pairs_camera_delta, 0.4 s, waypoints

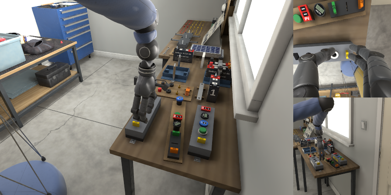R -4 65 736, -3 85 53, -45 47 -76, 39, tips 0 -32 176, 15 30 178, -15 29 178. Base. Camera 585, 0 -83 -56

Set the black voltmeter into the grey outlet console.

position x=+91 y=-2 z=+10 rotation rx=+1.2 ry=+24.8 rz=+15.8 grip=+1 thumb thumb_x=+0 thumb_y=+0 thumb_z=+0 index index_x=+0 index_y=+1 index_z=+0 middle middle_x=+0 middle_y=+1 middle_z=+0 | base forward=+0 left=+0 turn_left=+0.0
